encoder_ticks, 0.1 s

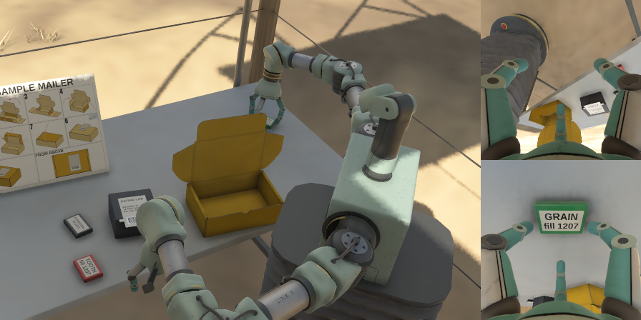R joints 82 75 -92 57 -106 99 -13, 423 -630 37, 2 19 -98, -80 59 10, 93, tips 0 -56 147, 46 27 147, -47 27 147. L joints 100 66 -88 117 -110 109 52, 411 295 179, 0 -19 -98, 82 56 -11, 112, tips 0 64 147, 55 -32 147, -55 -32 147. Torso joints 309. Base. Camera 91 1190 1291, 16 -77 -62, -95 -30 12
2982,2900,997,2698,844,3180,1898,93,0,-56,147,46,27,147,-47,27,147,3191,2796,1051,3378,802,3292,2640,112,0,64,147,55,-32,147,-55,-32,147,309,0,0,2048

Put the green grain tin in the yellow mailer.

2954,2896,1001,2692,863,3149,1902,90,0,-57,146,48,28,146,-49,28,146,3191,2796,1051,3378,802,3292,2640,112,0,64,147,56,-32,147,-56,-32,147,309,0,0,2048
